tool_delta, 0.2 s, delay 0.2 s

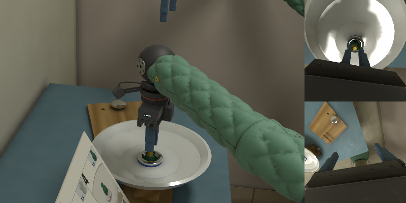R 78 452 1462, 0 100 0, 26 0 97, 110. L 36 629 979, 0 100 0, 26 0 96, 22. Camera 765, 3 47 88, 100 -6 0

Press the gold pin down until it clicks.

R500500500500500500500 L500500497500500500478
